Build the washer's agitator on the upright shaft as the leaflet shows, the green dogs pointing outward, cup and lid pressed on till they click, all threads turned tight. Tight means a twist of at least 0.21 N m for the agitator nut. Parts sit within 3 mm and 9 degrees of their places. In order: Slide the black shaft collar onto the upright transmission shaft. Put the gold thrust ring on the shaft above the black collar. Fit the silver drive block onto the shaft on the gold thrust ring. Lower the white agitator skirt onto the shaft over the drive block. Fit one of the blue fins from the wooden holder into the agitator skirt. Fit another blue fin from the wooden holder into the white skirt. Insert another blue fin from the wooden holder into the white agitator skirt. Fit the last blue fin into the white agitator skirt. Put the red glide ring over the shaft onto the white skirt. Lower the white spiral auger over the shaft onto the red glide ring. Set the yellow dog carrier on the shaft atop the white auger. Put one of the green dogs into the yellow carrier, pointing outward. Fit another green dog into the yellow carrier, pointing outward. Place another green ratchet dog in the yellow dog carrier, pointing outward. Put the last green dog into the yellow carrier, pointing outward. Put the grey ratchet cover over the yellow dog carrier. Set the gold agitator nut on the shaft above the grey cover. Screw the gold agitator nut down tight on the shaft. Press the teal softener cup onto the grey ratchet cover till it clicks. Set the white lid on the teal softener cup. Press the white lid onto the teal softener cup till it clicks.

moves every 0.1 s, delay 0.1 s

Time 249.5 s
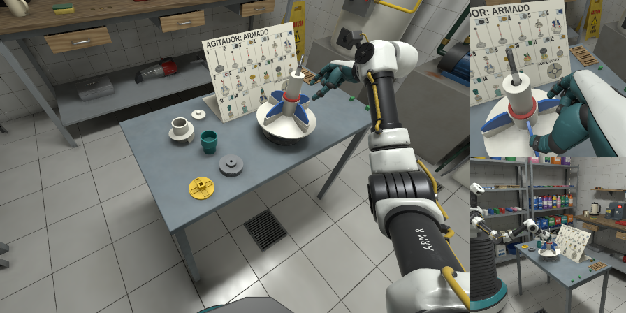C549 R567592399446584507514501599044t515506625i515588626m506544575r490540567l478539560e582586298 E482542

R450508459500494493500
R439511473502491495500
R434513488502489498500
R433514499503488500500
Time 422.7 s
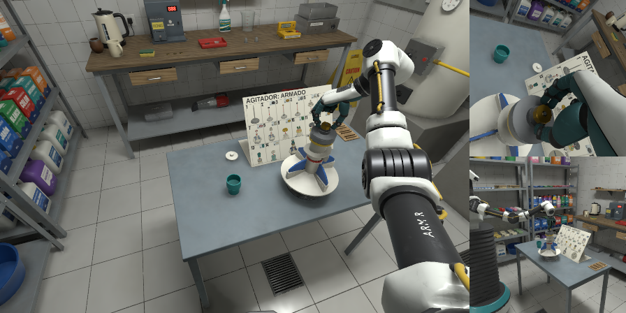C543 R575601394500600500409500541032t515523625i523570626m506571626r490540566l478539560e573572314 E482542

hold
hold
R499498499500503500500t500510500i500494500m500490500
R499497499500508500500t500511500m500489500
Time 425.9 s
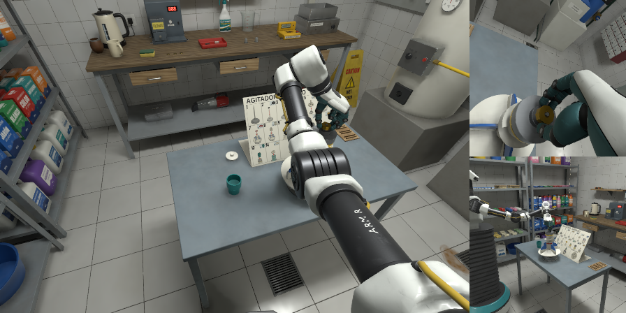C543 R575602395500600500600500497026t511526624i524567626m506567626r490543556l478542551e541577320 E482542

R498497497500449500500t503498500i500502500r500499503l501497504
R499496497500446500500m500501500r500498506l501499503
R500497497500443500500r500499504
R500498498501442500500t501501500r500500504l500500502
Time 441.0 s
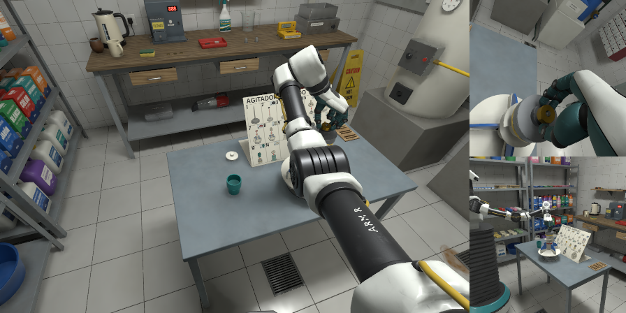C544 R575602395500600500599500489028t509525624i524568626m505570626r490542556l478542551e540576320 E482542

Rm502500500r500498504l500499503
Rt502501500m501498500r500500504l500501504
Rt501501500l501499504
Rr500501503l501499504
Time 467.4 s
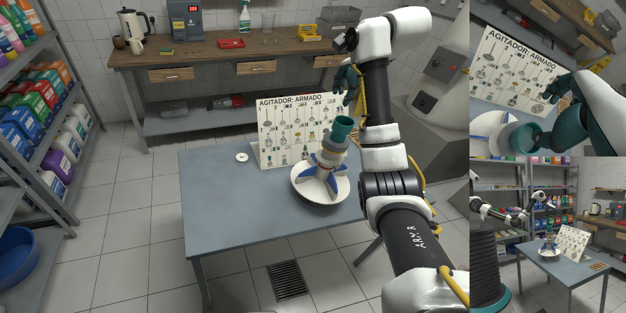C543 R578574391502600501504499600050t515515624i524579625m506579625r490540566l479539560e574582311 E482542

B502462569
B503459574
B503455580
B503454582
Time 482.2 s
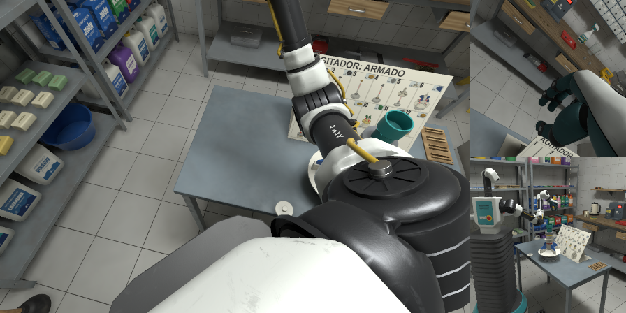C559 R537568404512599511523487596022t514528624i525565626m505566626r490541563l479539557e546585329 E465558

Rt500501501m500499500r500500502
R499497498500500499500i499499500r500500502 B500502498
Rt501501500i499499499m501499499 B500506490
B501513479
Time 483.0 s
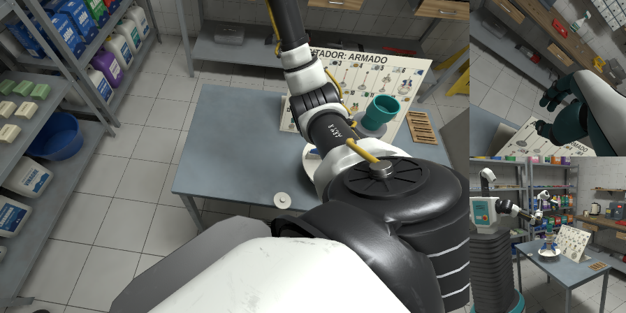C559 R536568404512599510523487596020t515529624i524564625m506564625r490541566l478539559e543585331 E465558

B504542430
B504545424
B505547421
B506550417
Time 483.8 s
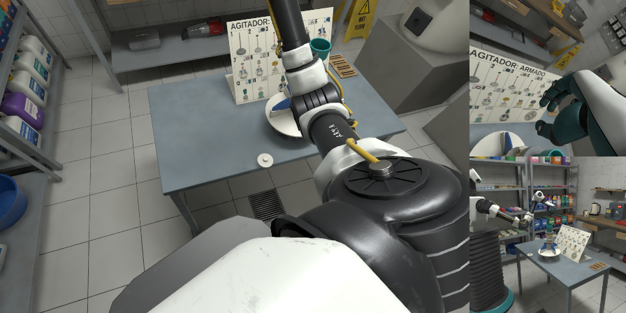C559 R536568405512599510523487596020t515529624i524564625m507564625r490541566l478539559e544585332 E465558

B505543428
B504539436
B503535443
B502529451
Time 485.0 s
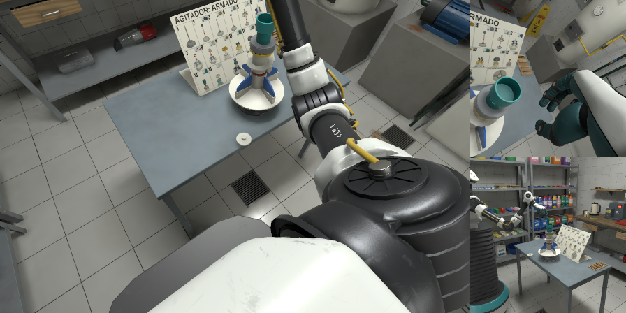C559 R537569405512599510523487596020t515529624i524564625m507564625r490541566l478539559e545585329 E465558

hold
hold
hold
hold
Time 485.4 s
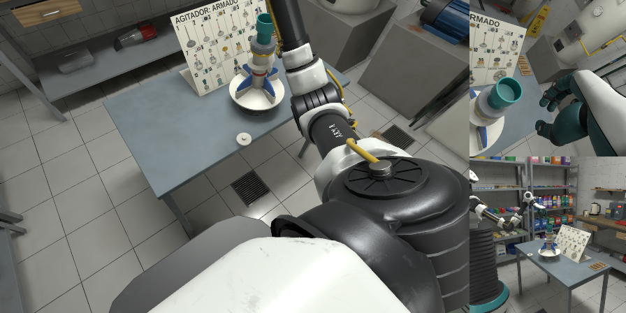C559 R536568404512599510523487596020t515529624i524564625m507564625r490541566l478539559e545585329 E465558

E507494
E527475
E552451
E568436
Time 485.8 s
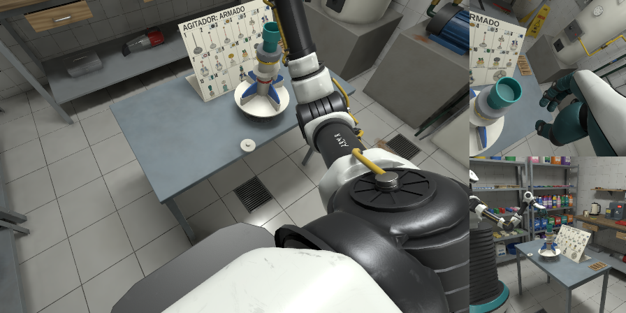C557 R545569401513599509528487595020t515529624i524564625m507564625r490541566l478539559e550586326 E468555

E561442
hold
hold
hold
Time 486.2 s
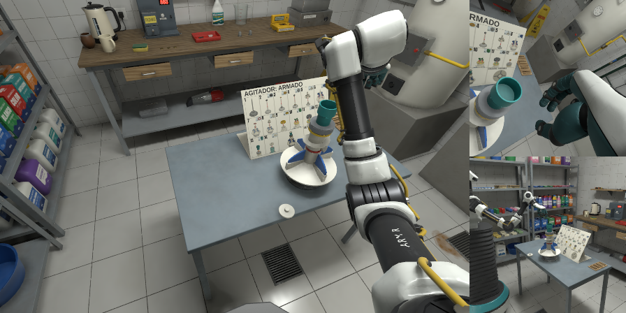C544 R583574382515599506549487586020t515529624i524564625m507564625r490541566l478539559e570590307 E481543

hold
hold
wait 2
R492515490499498499500t500488500i500512500m500512500
R485534482497496497500t500476500i500524500m500524500
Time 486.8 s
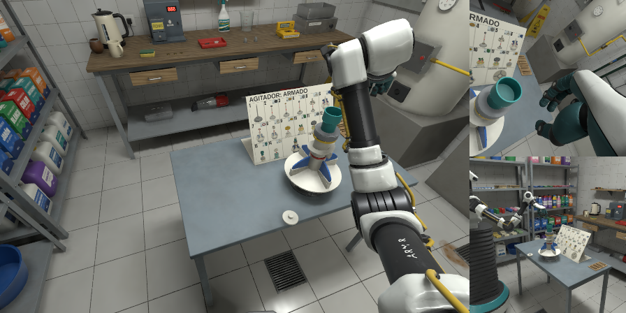C543 R585574380515599506550487585021t515529624i524565625m507565625r490541566l478539559e571591306 E482542

R480550475496494497500t500475500i500526500m500525500
R479554475495493498500t500483500
R479557477495492499500
R479558480495491500500i500501500
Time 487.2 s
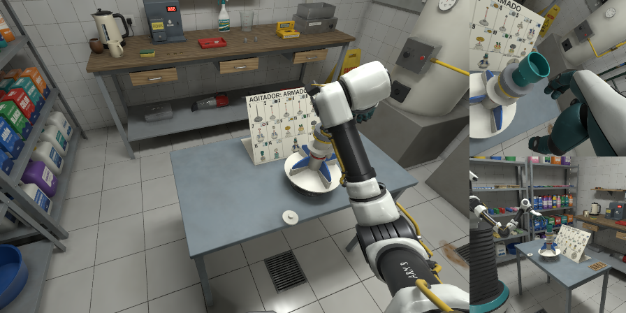C543 R578593372518598502543490590074t515503624i524592625m507591625r490541566l478539559e575602296 E482542

R479558482496490501500
R480559483497490503500
R481560483497489504500
R481560483498489505500
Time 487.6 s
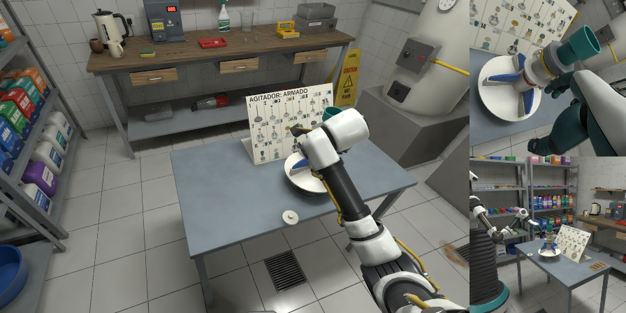C543 R571616366516599500531495595076t515501624i524592625m507592625r490541566l478539559e577612281 E482542

R481559483498489505500
R482559483499489506500
R482559483499489506500
R483559483500489507500
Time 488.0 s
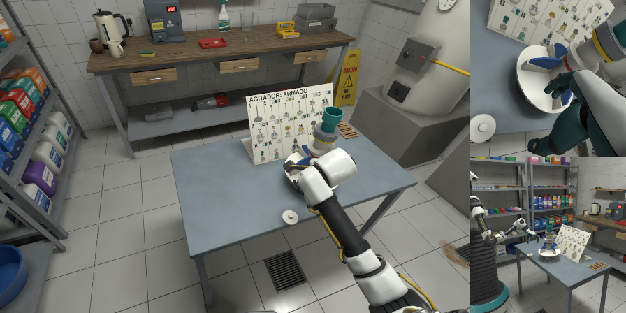C543 R564640360509600499517500599076t515501624i524592625m507592625r490541566l478539559e578619266 E482542

R484554483500490507500
R486548484501491507500
R491530490501494505500
hold
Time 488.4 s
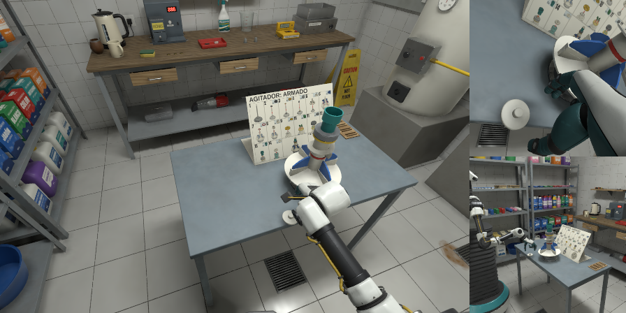C543 R558660354501600500504500600076t515501624i524592625m507592625r490541566l478539559e576622253 E482542

hold
R499498500
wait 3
R499499501
hold
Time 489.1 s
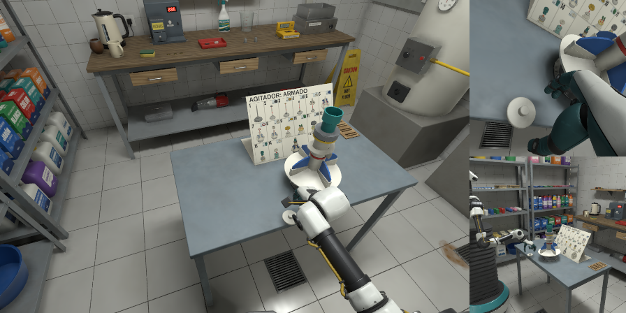C543 R557662353500600500503500600076t515501624i524592625m507592625r490541566l478539559e576623251 E482542

hold
hold
R493508501t500501500i500499500m500499500
R487516502501500499500t500506500i500496500m500497500r500500499
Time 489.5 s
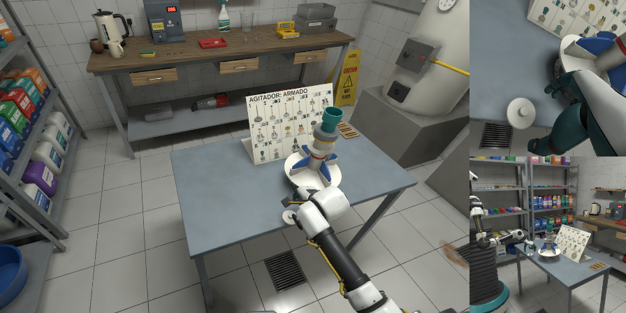C543 R557662354500600500503500600076t515501624i524592625m507592625r490541566l478539559e576623252 E482542

R485520502t500501500i500499500m500499500r500499500
R488517502t500501500
R494514501t500499500i500501500r500500501
R497512500
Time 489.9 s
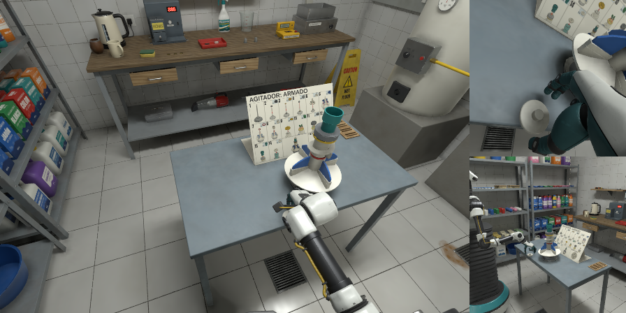C543 R553669355500600501503499600072t515504624i524590625m507590625r490540566l478539559e568626251 E482542

R498511499
R498510499
R498506500
hold
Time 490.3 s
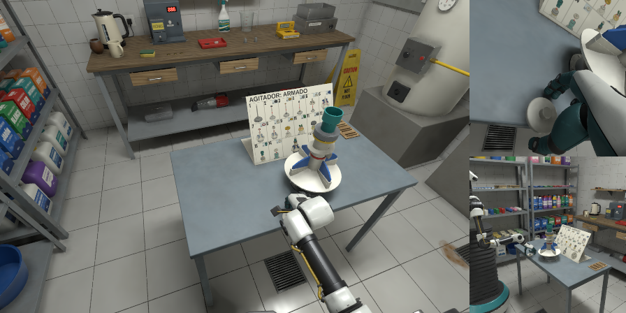C543 R552674355500600501503499600072t515504624i524590625m507590625r490540567l478539559e565627251 E482542

hold
hold
R500499499t500506500i500494500m500494500
Rt500512500i500488500m500488500
Rt500512500i500488500m500488500
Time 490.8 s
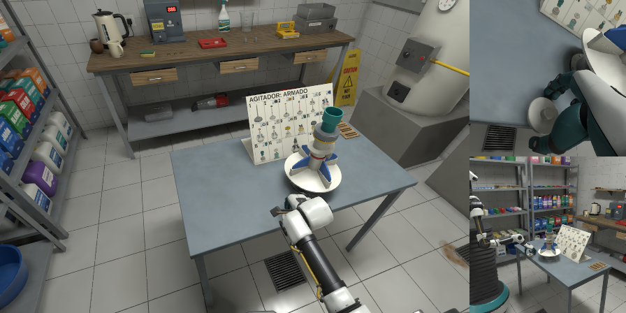C543 R552674355500600501503499600065t515507624i524587625m507587625r490540567l478539559e564627251 E482542

Rt500510500i500490500m500490500
Rt500502500i500499500m500501500r500500499
Rt500507500i499499500m500500499r500500497l501500498
Rt501512499i499497500m500498499
Rt501510499r500500497l501500497
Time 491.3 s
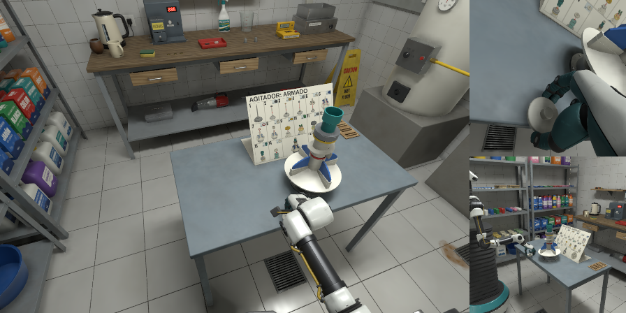C543 R552674355500600501503499600054t515512625i524581626m507581625r490540565l479539559e565627251 E482542

R499499500t501511498i500493499m500494499r500500497
R498497501i500491499m500493499r500500497l500500498
R497492503r500500497l500500498
R493488507t501512499i499493499r500500497l500500498
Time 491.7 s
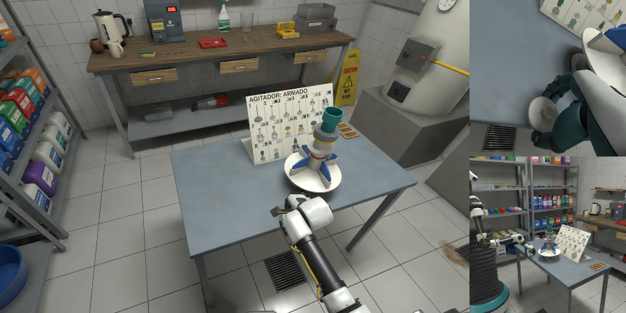C543 R552674355500600501503499600052t515513624i524580625m507580625r490540561l479540555e564627251 E482542

R488487512
R483489516r500501497l500501498
R481490518
R484492516
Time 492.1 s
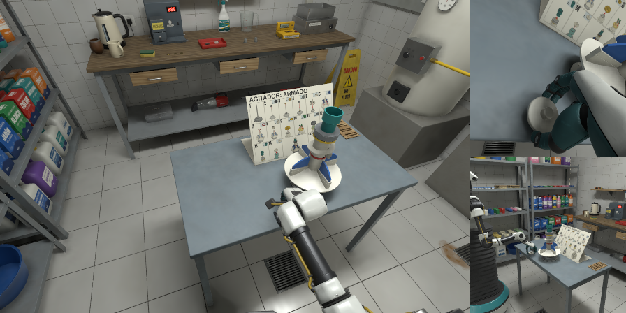C543 R548670360500600501503499600052t515513624i524580625m507579625r491540558l479540553e560628255 E482542

R491495509r499501499l500501499
hold
hold
Rr500501499l500501499
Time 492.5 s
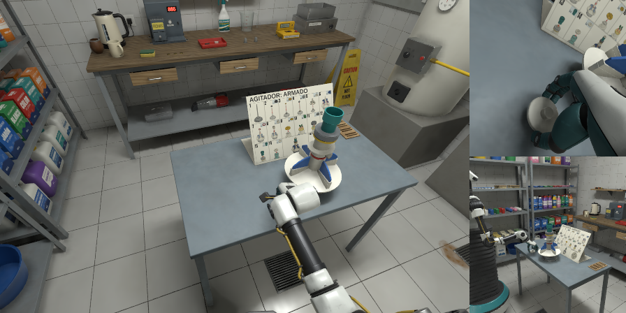C543 R545669363500600501503499600052t515513624i524580625m507579625r490541557l478541552e556628259 E482542

hold
hold
R497495503
R495491507
R493488510
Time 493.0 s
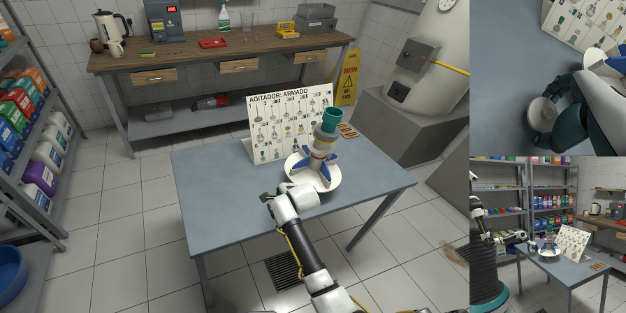C543 R545669363500600501503499600052t515513624i524580625m507579625r490542556l478542551e555628260 E482542

R493488510
R493488510
R493488510
R493488510
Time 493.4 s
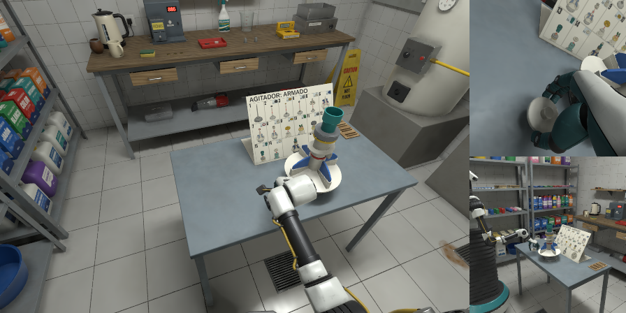C543 R542665367500600501503499600052t515513624i524580625m507579625r490542556l478542551e553628264 E482542

R493488510
R494488509
R494489509
R496492506
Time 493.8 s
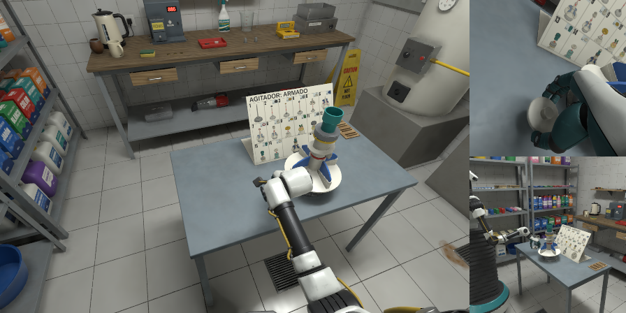C543 R540661371500600501503499600052t515513624i524580625m507579625r490542556l478542551e550627268 E482542

hold
hold
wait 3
R500498498
hold
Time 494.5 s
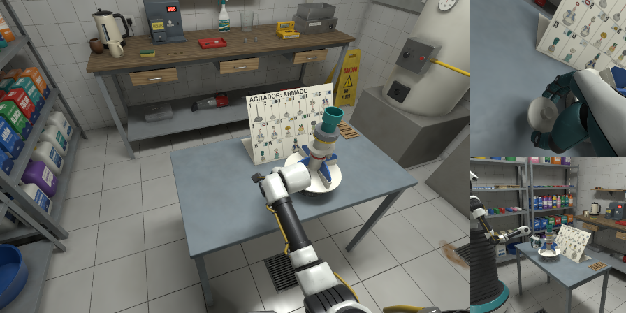C543 R539659373500600501503499600052t515513624i524580625m507579625r490542556l478542551e549626270 E482542

hold
hold
R503479500501502500500
R507460502501505501500
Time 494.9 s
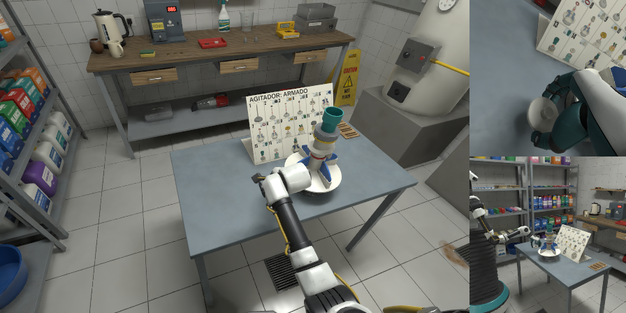C543 R539659373500600501503499600052t515513624i524580625m507579625r490542556l478542551e549626270 E482542

R510443509
R510442515
R509439521499500500500
R508441523498498500500
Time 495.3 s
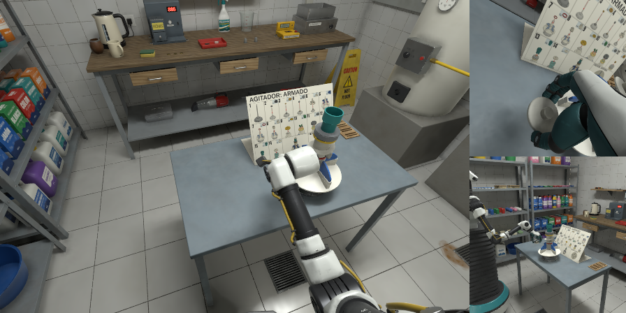C543 R543642376499600502508498600052t515513624i524580625m507579625r490542556l478542551e552623277 E482542

R508440524498496500500
R509441523499495501500
R510439521500496500500
R512439519501496500500
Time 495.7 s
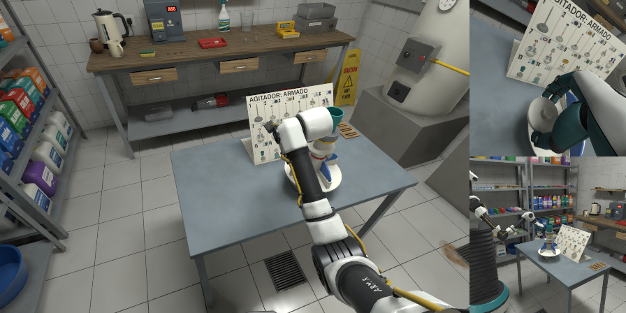C543 R546621385499600500504500600052t515513624i524580625m507579625r490542556l478542551e555613292 E482542

R514440518
R517441517502498500500
R521441516502498500500
R526444514502498500500
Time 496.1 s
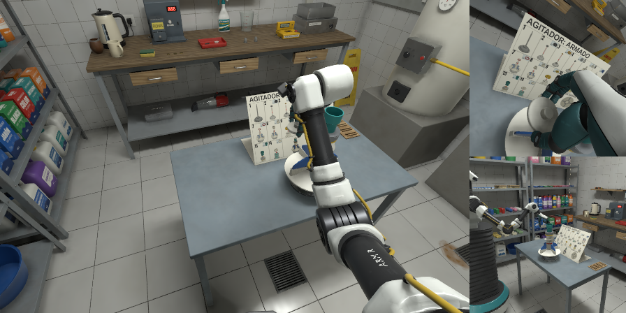C543 R552599392499600501500499600052t515513624i524580625m507579625r490542556l478542551e556599305 E482542

R537453511502499499500
R546465508
R556481505500502499500
R559493502499503499500
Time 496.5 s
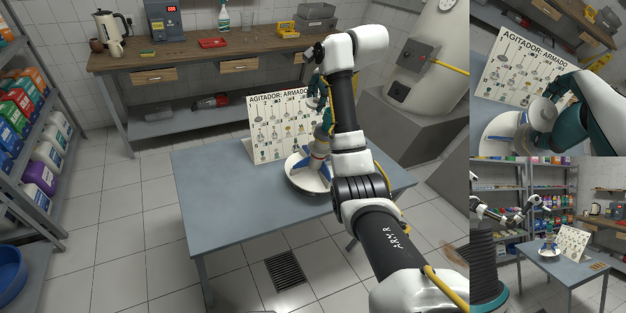C543 R565581397500600503498497600052t515513624i524580625m507579625r490542556l478542551e564586312 E482542

R558505499499504499500
R552510498
R533508498500502500500
R515503498
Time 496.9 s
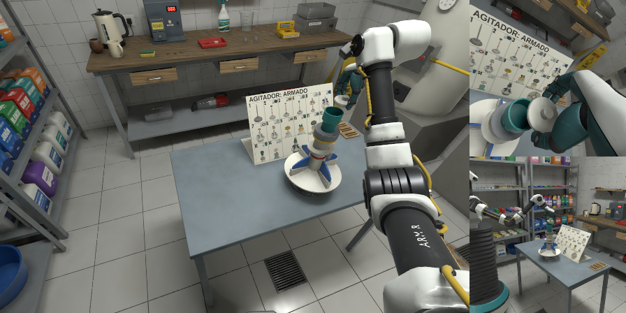C543 R587582398500600501502499600052t515513624i524580625m507579625r490542556l478542551e576580310 E482542

hold
hold
hold
hold
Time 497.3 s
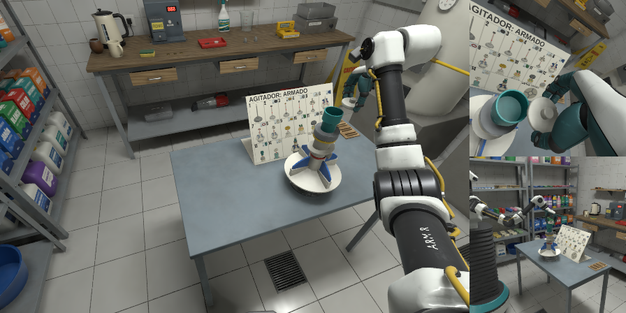C543 R591583398500600501503499600052t515513624i524580625m507579625r490542556l478542551e579580308 E482542

R486499498501500500500
R474500498502500500500
R468504499
R474506499
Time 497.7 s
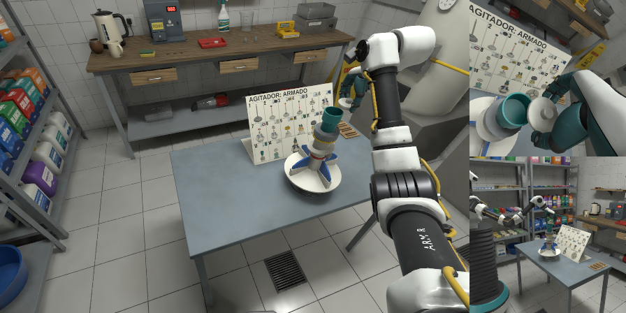C543 R586583398500600502503498600052t515513624i524580625m507579625r490542556l478542551e577582308 E482542

R484508499
R493508498
R499507498
R500505498
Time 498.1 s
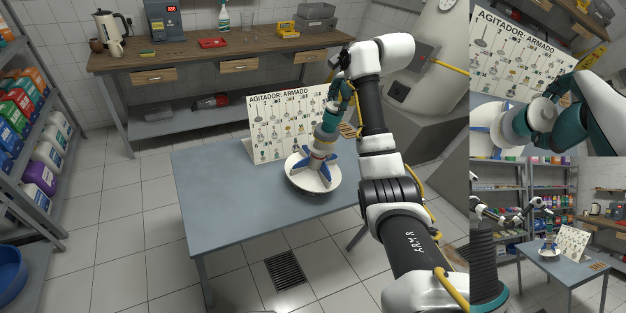C543 R580587398500600503503497600052t515513624i524580625m507579625r490542556l478542551e574586308 E482542

R500501499
hold
hold
hold
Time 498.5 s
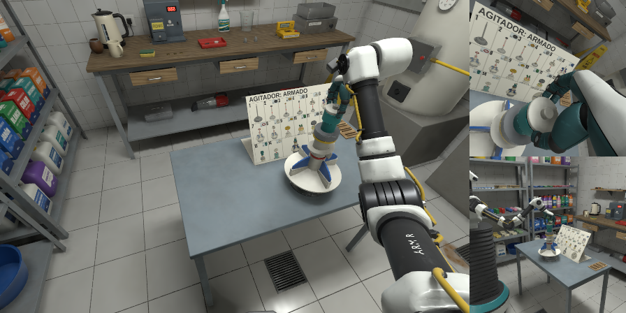C543 R580589398500600503503497600052t515513624i524580625m507579625r490542556l478542551e574587307 E482542

R499498498
hold
R499499498
R499500499
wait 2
R499498498
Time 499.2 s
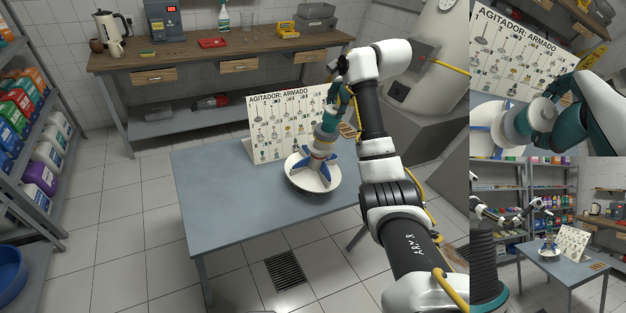C543 R580589398500600503503497600052t515513624i524580625m507579625r490542556l478542551e574587307 E482542

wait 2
Rt501506500i499497500m500497500
Rt500499500i500499500m500499500
Rt500498500i500502500m500502500
Rt500496500i500504500m500504500
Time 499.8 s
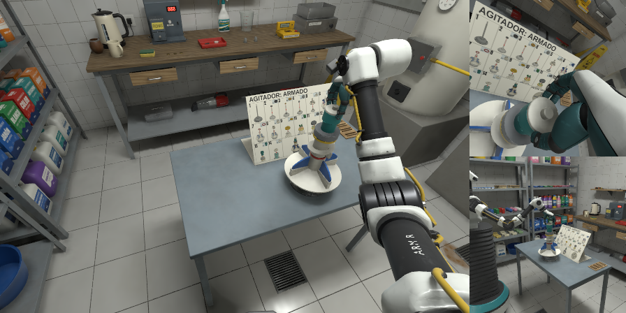C543 R580589398500600503503497600054t515511624i524580625m507580625r490542556l478542551e574587307 E482542

Rt500495500i500506500m500506500r500499502l500499501
Rt500497500r500498506l501498504
Rr500500505l500499503
Rr500499503l501498505
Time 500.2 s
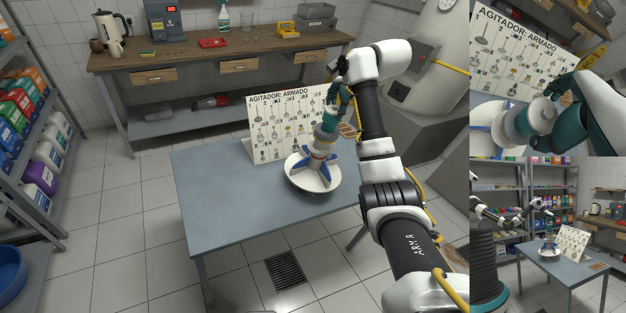C543 R580589398500600503503497600064t515507624i524586625m507586625r490540560l478541553e574587307 E482542

Rr500500502l500500503
Rr500500502l500500503
R499497499r500500502l500500502
R499494499r500500502
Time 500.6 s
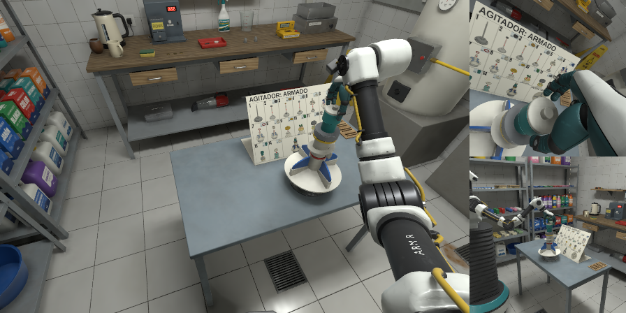C543 R580589398500600503503497600064t515507624i524586625m507586625r490541562l478540557e574587307 E482542

R499491498r500500502
R499488498r500500502l500500501
R499489498
Rl501499501
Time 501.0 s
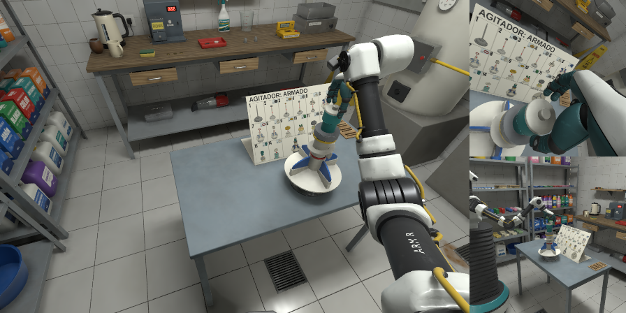C543 R580586398500600503503497600064t515507624i524586625m507586625r490540565l478540559e574586308 E482542

hold
R500498499
hold
Rt500505500i500495500m500495500
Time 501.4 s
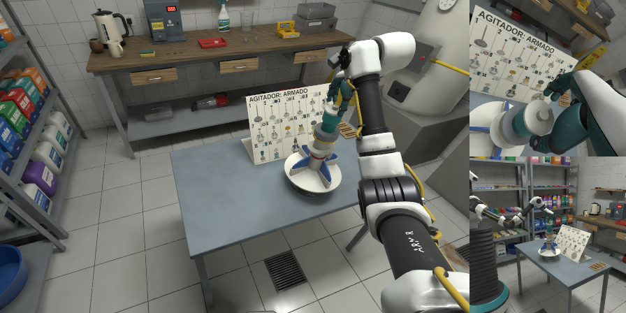C543 R580586398500600503503497600064t515507624i524586625m507586625r490540566l479539560e573585308 E482542

hold
Rt500505500i500495500m500495500
Rt500504500i500495500m500495500
R500498499t500504500i500495500m500495500
